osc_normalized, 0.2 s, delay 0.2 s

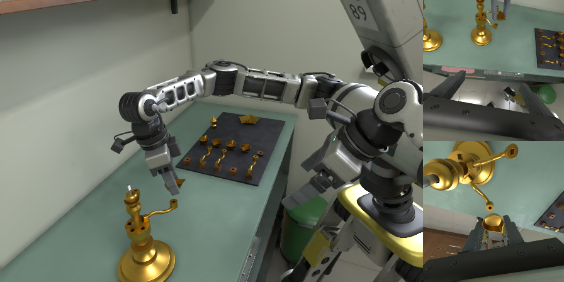R 510 -161 227, -23 5 -97, -17 -98 -1, 40. L 313 47 326, 38 -44 -82, -76 -65 -1, 110. Base. Camera 593 381 665, -27 -81 -52, -94 34 -3

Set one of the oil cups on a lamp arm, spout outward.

[-0.002, 0.004, -0.012, 0.000, 0.000, 0.000, 0.45, 0.000, 0.000, 0.000, 0.000, 0.000, 0.000, -1.00, 0.000, 0.000, 0.000]
